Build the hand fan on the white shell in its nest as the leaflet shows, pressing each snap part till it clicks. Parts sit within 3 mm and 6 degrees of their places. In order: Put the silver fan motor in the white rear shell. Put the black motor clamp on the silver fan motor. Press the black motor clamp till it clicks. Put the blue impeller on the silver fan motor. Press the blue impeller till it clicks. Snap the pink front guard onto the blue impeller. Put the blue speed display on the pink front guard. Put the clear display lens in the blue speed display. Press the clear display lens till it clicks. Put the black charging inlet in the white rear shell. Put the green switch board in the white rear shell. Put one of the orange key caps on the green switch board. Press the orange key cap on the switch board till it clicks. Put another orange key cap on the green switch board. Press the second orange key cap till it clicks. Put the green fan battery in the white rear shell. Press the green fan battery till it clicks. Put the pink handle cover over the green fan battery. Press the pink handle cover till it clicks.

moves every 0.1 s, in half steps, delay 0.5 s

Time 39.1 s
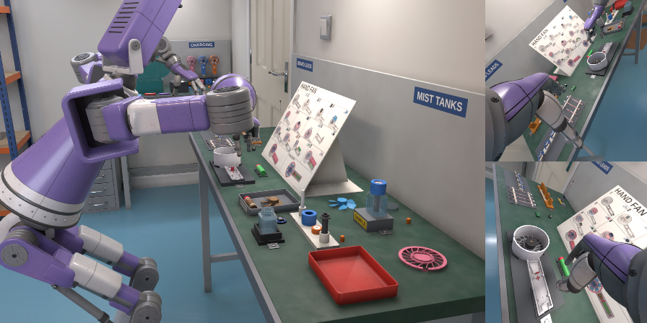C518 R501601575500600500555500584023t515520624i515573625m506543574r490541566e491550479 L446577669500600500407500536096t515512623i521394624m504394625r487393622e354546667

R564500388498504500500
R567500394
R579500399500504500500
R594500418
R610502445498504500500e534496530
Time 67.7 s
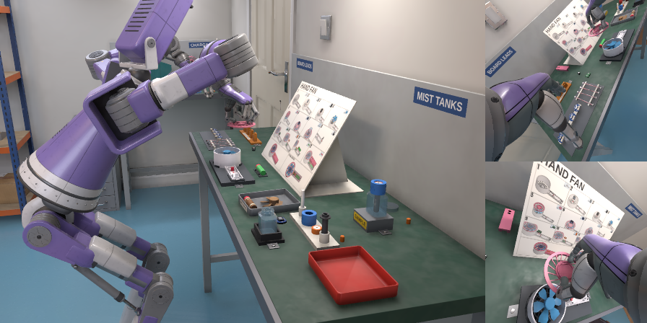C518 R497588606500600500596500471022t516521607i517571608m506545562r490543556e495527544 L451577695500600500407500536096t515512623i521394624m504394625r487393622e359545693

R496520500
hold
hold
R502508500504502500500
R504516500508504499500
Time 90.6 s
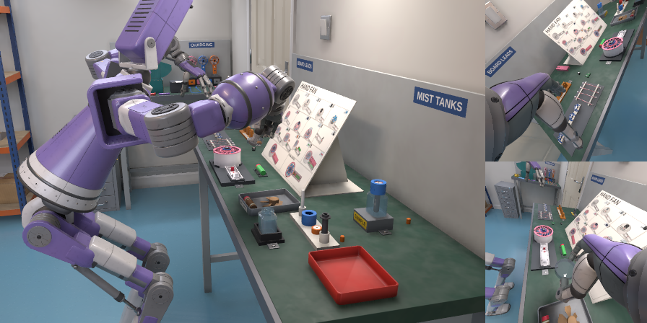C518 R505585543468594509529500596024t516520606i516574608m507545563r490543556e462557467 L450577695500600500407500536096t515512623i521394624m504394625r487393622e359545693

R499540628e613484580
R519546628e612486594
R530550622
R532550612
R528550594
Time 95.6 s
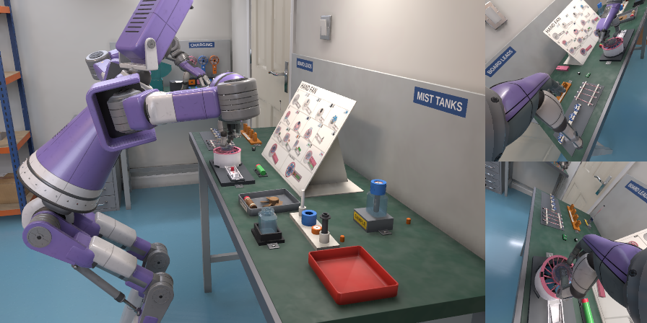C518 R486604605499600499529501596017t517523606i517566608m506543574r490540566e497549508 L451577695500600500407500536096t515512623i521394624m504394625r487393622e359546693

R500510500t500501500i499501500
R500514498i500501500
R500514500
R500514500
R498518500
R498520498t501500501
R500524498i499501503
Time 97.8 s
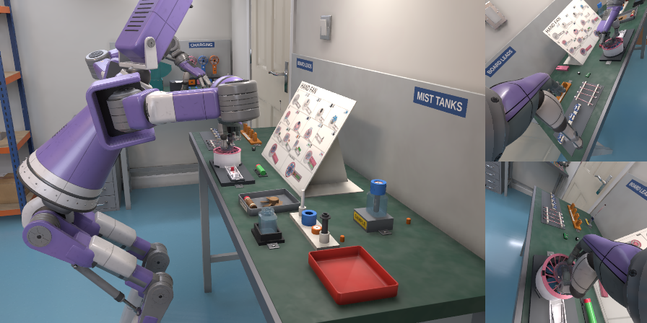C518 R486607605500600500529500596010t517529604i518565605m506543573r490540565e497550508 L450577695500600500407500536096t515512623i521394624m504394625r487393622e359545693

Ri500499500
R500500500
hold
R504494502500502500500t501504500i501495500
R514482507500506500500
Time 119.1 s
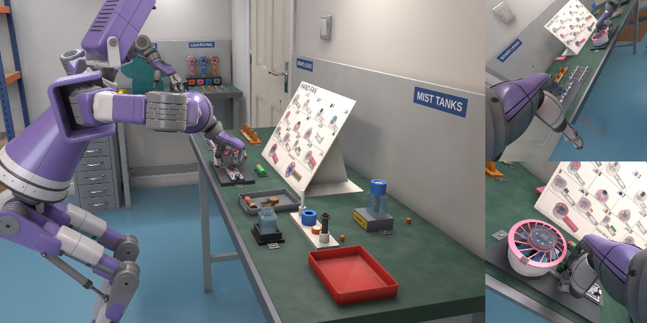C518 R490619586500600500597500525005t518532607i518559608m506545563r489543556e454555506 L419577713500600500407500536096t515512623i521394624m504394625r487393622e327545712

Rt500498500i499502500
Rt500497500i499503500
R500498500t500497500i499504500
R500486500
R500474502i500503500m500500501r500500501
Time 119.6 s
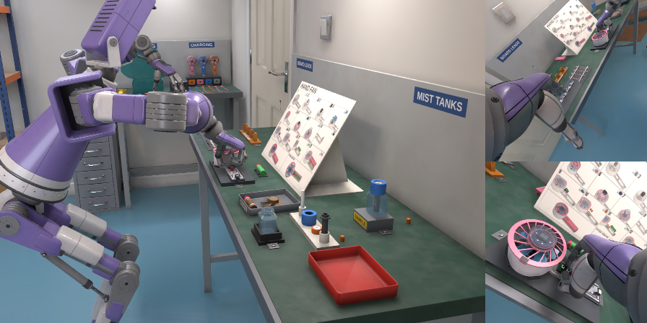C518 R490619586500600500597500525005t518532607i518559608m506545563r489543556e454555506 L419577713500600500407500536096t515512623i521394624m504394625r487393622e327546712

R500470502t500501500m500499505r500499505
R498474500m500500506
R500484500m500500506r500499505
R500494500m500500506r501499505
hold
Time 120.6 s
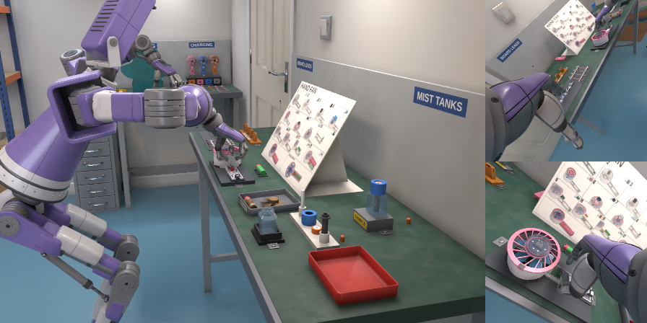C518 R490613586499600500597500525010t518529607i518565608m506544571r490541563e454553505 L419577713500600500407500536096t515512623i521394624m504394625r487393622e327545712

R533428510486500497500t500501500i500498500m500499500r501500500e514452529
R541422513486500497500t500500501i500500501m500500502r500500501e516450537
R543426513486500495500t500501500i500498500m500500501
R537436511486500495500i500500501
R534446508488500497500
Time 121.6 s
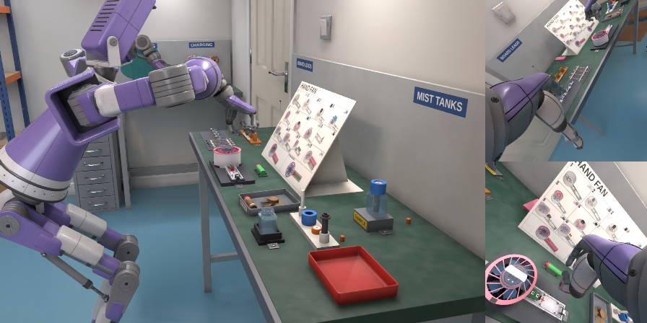C518 R500591589504599487597500525005t518533606i518561608m506543574r490540566e458540515 L419577713500600500407500536096t515512623i521394624m504394625r487393622e327545712

hold
hold
hold
B501498500
B502494500
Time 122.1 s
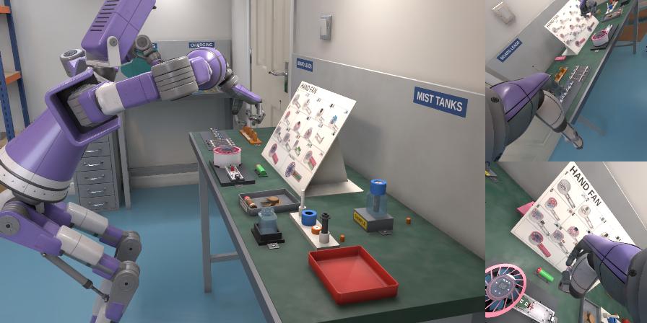C518 R504585590505598483597500525006t518532606i518562608m506543574r490540566e459538518 L419577713500600500407500536096t515512623i521394624m504394625r487393622e327545712

B504489500
B505485500
B507481500
B508477499
B509473499
B510471499
B512467500
B513464500
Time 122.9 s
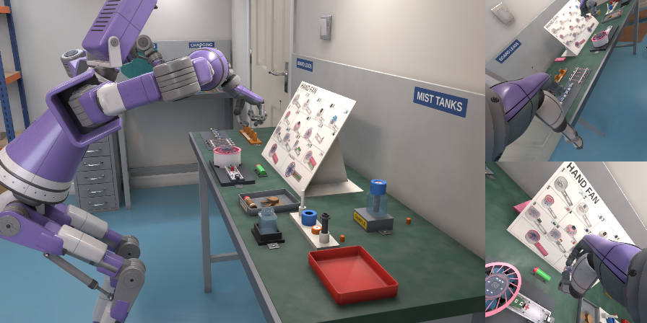C518 R506585586505598483597500525006t518532606i518562608m506543574r490540566e461538514 L421577710500600500407500536096t515512623i521394624m504394625r487393622e329545708

B513463499
B513461499
B514461499
B514459500
B514460499
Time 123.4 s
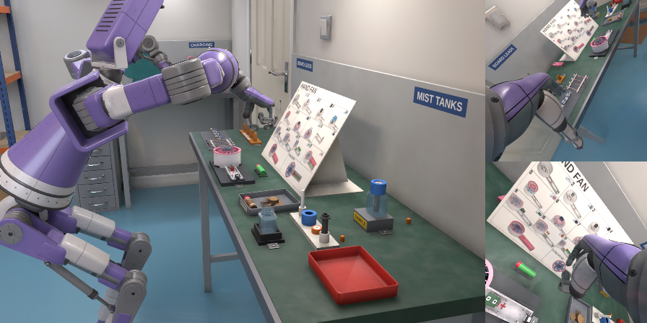C518 R514585574505598483597500524006t518532606i518562608m506543574r490540566e469538502 L429577698500600500407500536096t515512623i521394624m504394625r487393622e337545696

B514460499
B514461499
B513462500
B512464500
B511467499
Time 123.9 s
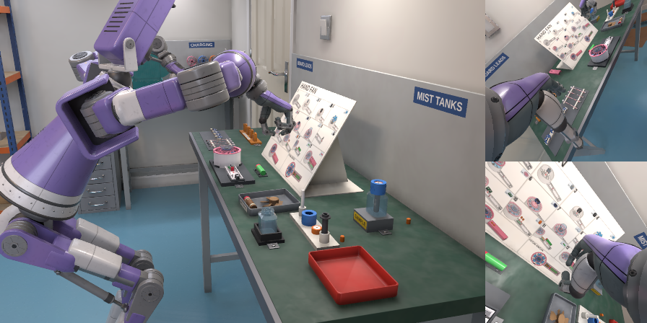C518 R526585555505598483597500524006t518532606i518562608m506543574r490540566e480538484 L441577679500600500407500536096t515512623i521394624m504394625r487393622e349545678

B511469499
B510472499
B509475500
B507479500
B506483500
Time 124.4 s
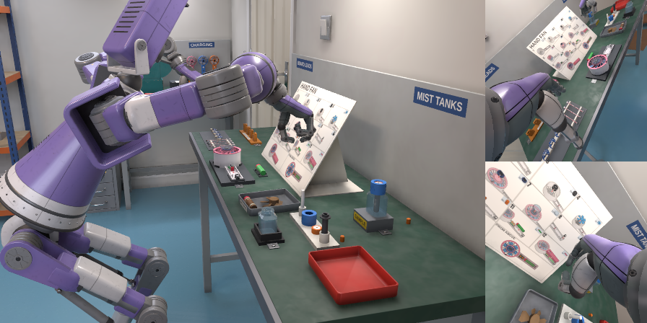C518 R537585537504598483597500524006t518532606i518562608m506543574r490540566e491538466 L452577662500600500407500537096t515512623i521394624m504394625r487393622e360545661

B504488500
B503492500
hold
hold
hold
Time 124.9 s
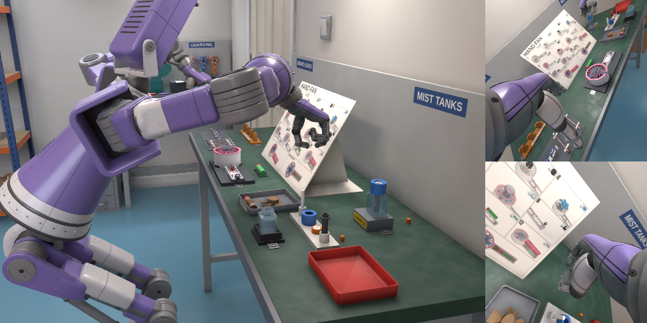C518 R545585525504598483597500524006t518532606i518562608m506543574r490540566e499538453 L460577649500600500407500537096t515512623i521394624m504394625r487393622e368545648

R517500489500496500500
R540500477500490500500
R567500458500482500500
R586500448500474500500
R598500438500466500500
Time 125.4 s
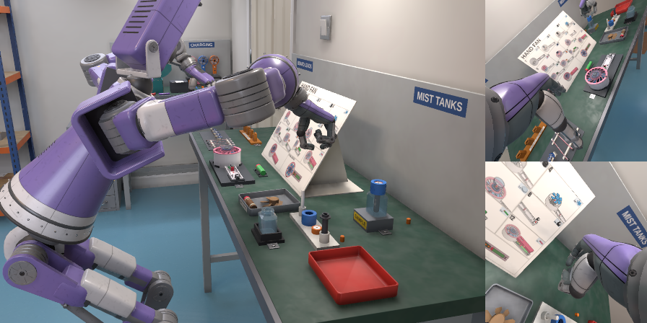C518 R547585521504598483597500524006t518532606i518562608m506543574r490540566e501538450 L462577646500600500407500537096t515512623i521394624m504394625r487393622e371545645

R604502437500462500500e495520486
R607502435500460498500e504516500
R607508433500458498500
R603524437500458498500
R596548442500458498500
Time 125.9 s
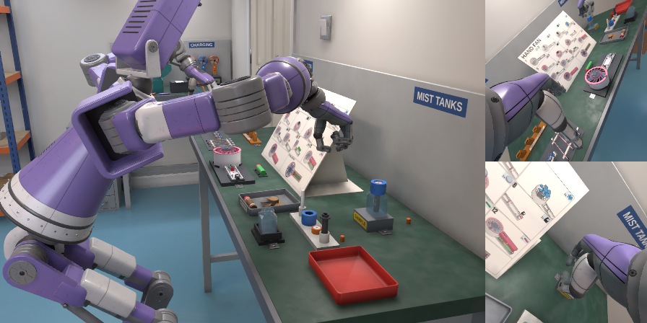C518 R559585514506598484594500535006t518532606i518562608m506543574r490540566e499541446 L462577646500600500407500537096t515512623i521394624m504394625r487393622e371545645

R575572455500462498500
R548588471500468498500
R525588484498474498500
R513578493498478498500
R504558498500486498500
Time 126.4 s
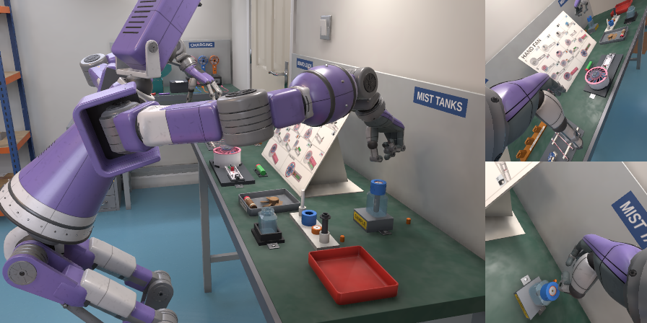C518 R586587498511599487576500565006t518532606i518562608m506543574r490540566e502547448 L462576646500600500407500537096t515512623i521394624m504394625r487393622e371545645

R500542498500494500500
R500520500
hold
hold
R500500500
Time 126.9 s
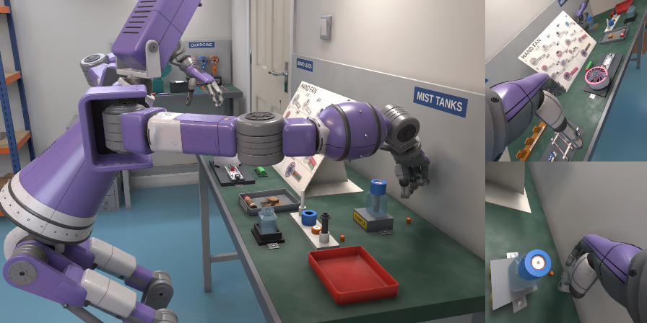C518 R598607491514598490556500583006t518532606i518562608m506543574r490540566e508560459 L462577646500600500407500537096t515512623i521394624m504394625r487393622e371545645

R500502500
R504512504
R507524511500498500500
R509536513
R507542511
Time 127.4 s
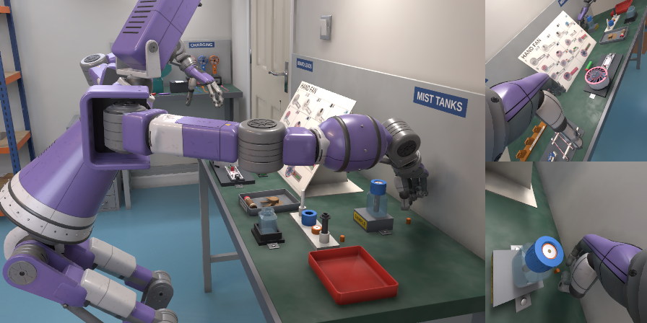C518 R598612491515598491553500585006t518532606i518562608m506543574r490540566e508563460 L462577646500600500407500537096t515512623i521394624m504394625r487393622e371545645

R504536504
R500526502
R500512500
hold
R500502500
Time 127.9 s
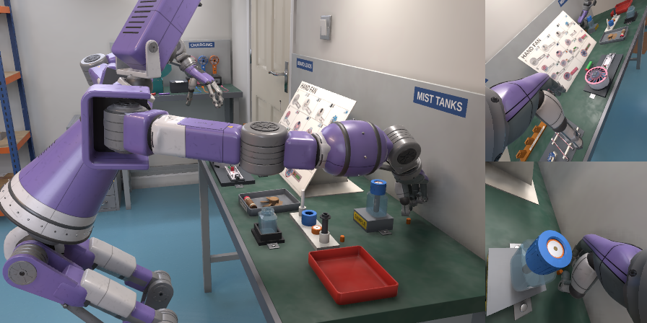C518 R599618493515599491553500585006t518532606i518562608m506543574r490540566e510566463 L462577646500600500407500537096t515512623i521394624m504394625r487393622e371545645

hold
hold
hold
Rt500505500i501495500
hold
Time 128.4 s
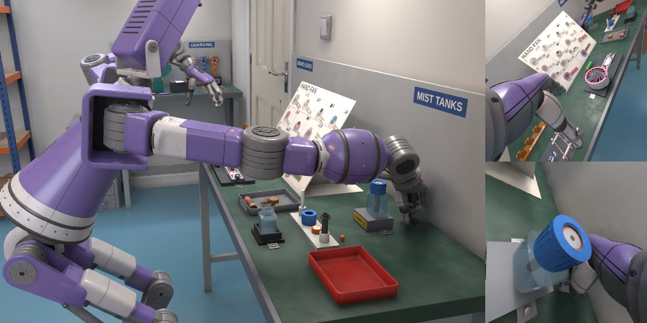C518 R599623494515598491553500585006t518532606i518562608m506543574r490540566e510569465 L462577646500600500407500537096t515512623i521394624m504394625r487393622e371545645

Ri501495500
Ri500495500
Rt500497499i500499499
Rt500500499i500497498m500500498r500500498
R500498500t500501498i500498498m500500497r500500497
R500496500t500503499m500500497
R500482500t500503499i500497499m500500497r500500497e500484496
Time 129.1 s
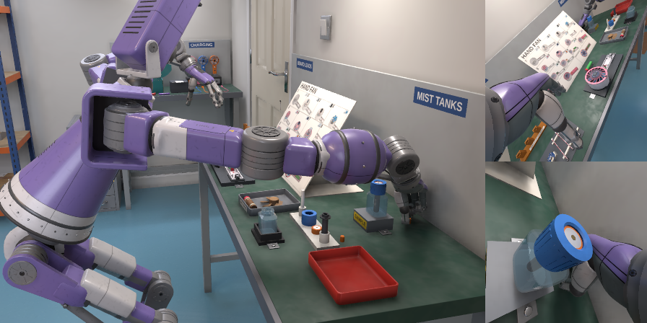C518 R599623494515598491553500585000t518536606i519558608m506543574r490540566e510569465 L462577646500600500407500537096t515512623i521394624m504394625r487393622e371545645

R500464500500502500500i500498500m500500497r500500497
R500434500500504500500t500502500m500500497
R498406502500508500500r500501499
R487388509500510500500i500497498
R469382518500514500500t500503499e481432455
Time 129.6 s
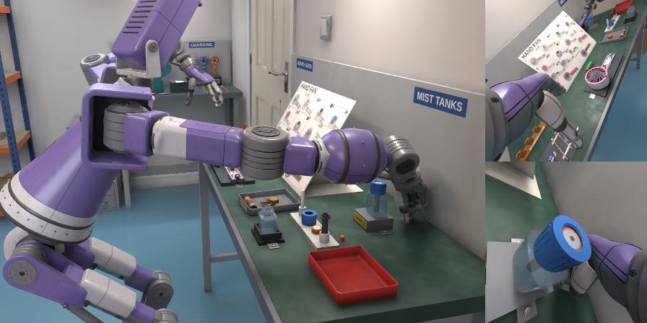C518 R599622494515598491553500585000t518535605i519556607m507543572r490540563e510568465 L462577646500600500407500537096t515512623i521394624m504394625r487393622e371545645

R444398534500514500500
R418424551500516500500
R399458563500516502500t501504498i501496498m500501499r500500499
R391480569500516502500m500501498
R387496571502516502500t501505498i501495498m500501498r500501498
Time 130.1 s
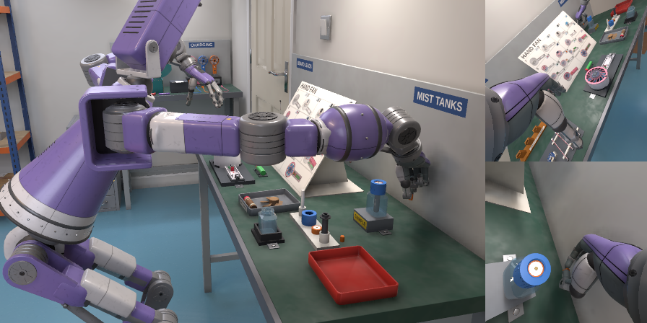C518 R599604494515598490557500582000t517535606i519556608m507543568r490541560e509559461 L462577646500600500407500537096t515512623i521394624m504394625r487393622e371545645

R387502573502516502500i501495497m500500497r500501498
R385500574502516502500r500501498e490474495
R387500573500518502500m500500498r500501498
R387500573500518502500
R387502575500518502500
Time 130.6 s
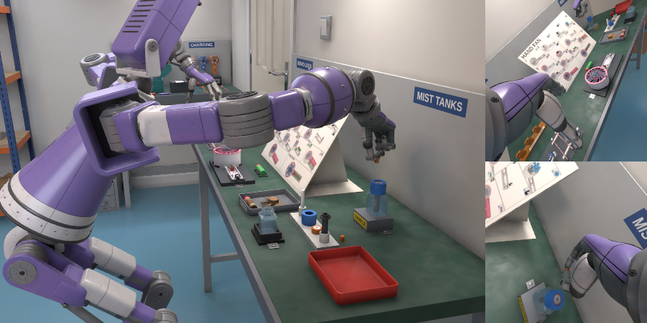C518 R578587507514598487568500574000t518535606i519556608m507544567r490541560e500547446 L462577646500600500407500537096t515512623i521394624m504394625r487393622e370545645

R390500579500518502500
R396500583500518502500e529462576
R402500588502518502500e530458596
R405500596502518502500e528458616
R411500600500518500500e525466632
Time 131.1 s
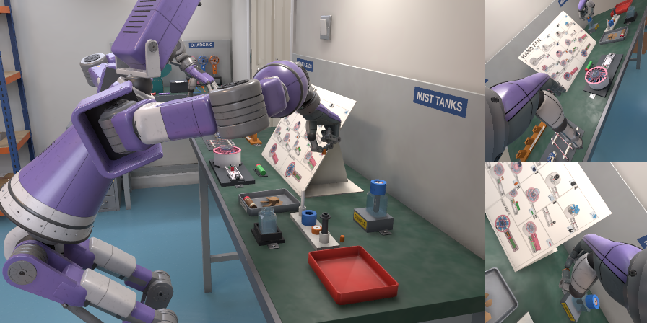C518 R549587525512598486578500562000t518535606i519556608m507545564r490543556e498541445 L462577646500600500407500537096t515512623i521394624m504394625r487393622e371545645

R419502603500518500500e514472643
R421500605500518502500e500474648
R423500607500516502500e486478647
R423510607500516500500e476490647
R425524605502514500500e474518641
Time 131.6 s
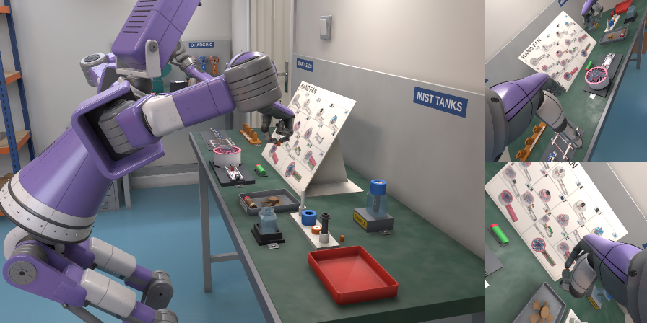C518 R522587546509598485587500549000t518535606i519556608m507545564r490543556e505532466 L462576646500600500407500537096t515512623i521394624m504394625r487393622e371545645

R434548590502514500500e480550625
R449576571502514500500
R467588544500512500500e489568571
R482588525500508500500e499580548
R493572510502506500500e508584523 Le500500500
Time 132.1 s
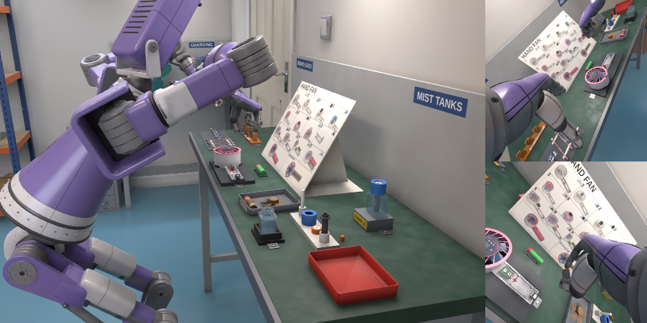C518 R501588573506598483594500535000t518535606i519556608m507545564r490543556e504526503 L462577646500600500407500537096t515512623i521394624m504394625r487393622e371545645

R498552502502504500500t500504499i500496498e509574509
R500534500t500502499i500497498m500500501r500499501e508550501
Rm500500503r500499502e502526502
Rr500499503
Rt500503499m500499503
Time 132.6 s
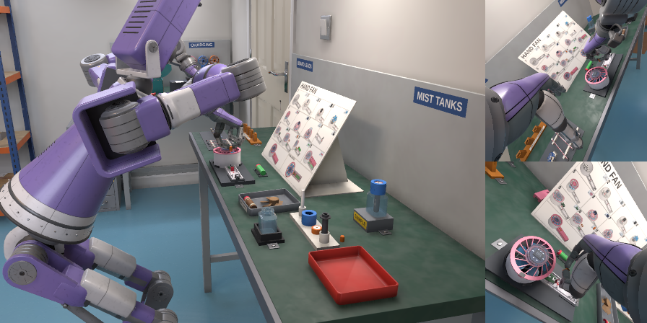C518 R489605589504598482597500524000t518535606i519556608m507545564r490543556e500542527 L462577646500600500407500537096t515512623i521394624m504394625r487393622e371545645

hold
R500506500498500500500
R502518500
R502522500496500500500e500526504
R502516500e502530500
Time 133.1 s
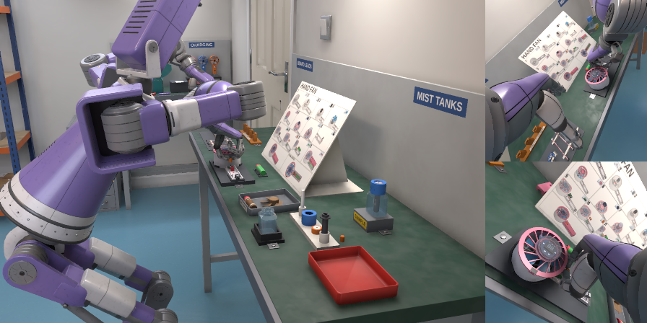C518 R489613589504598483597500523000t518535606i519556608m507544566r490542558e502553528 L462576646500600500407500537096t515512623i521394624m504394625r487393622e371545645

R500508500e502524498
hold
hold
hold
Rt500501499i500499499
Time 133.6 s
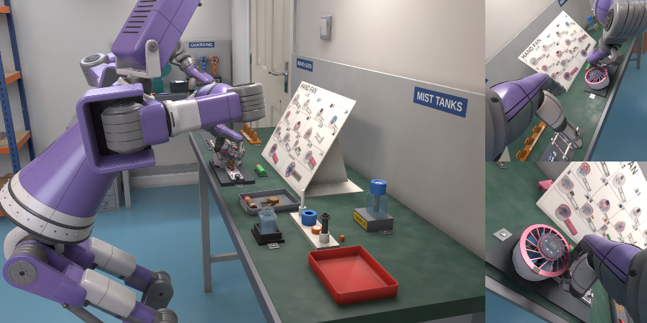C518 R489616589504598481597500523000t518535607i519556608m507543567r490542559e502555529 L462577646500600500407500537096t515512623i521394624m504394625r487393622e371545645

Rt499500500i500500501
Rt500499500i500501500
Rt500498500i500502500
Rt500497500i499503499
Rt500497500i499503500
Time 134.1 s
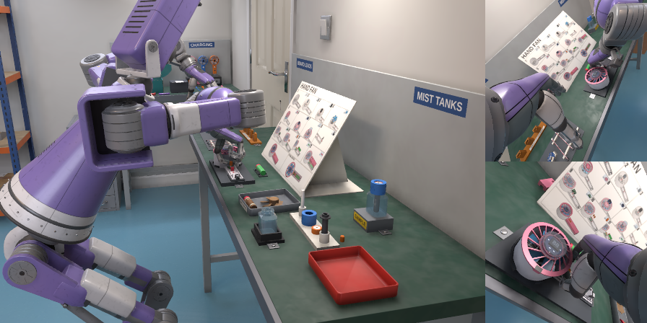C518 R489617589504598481597500523000t518535607i519556608m507543567r490542559e502558529 L462577646500600500407500537096t515512623i521394624m504394625r487393622e371545645

Ri499504500m500500502r500499502
Rt500501500m500499503r500499504
Rt500501500i500502500m500500505r500499505
hold
Rr500499502
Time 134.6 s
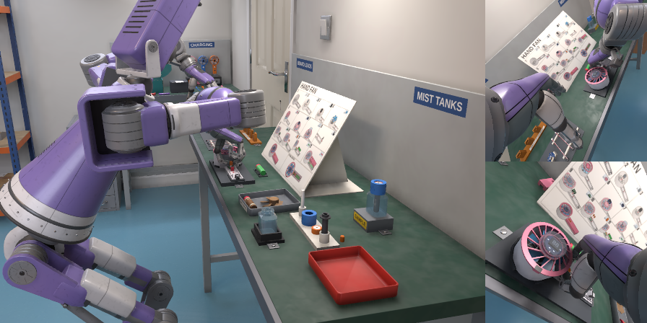C518 R489617589504598481597500523003t518533606i518558608m507543568r490542559e502558529 L462577646500600500407500537096t515512623i521394624m504394625r487393622e371545645

Rm499500502r500500501
R500494500506500500500r500500501
R500484498516500503500
R500480496524500504500
R498484496528500506500
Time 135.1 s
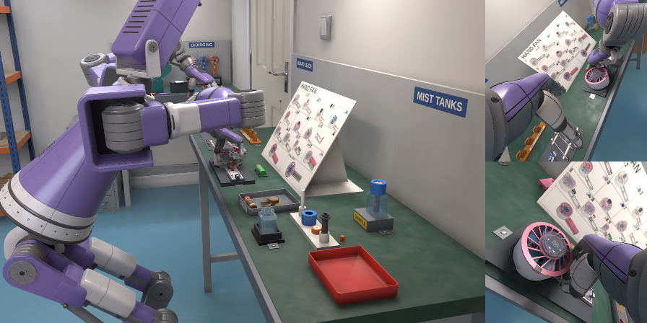C518 R489617589504598481597500523005t518533606i518562608m507543572r490541564e502558529 L462577646500600500407500537096t515512623i521394624m504394625r487393622e371545645

R498492498522500505500
hold
R500500500
R500500500500500500500
hold
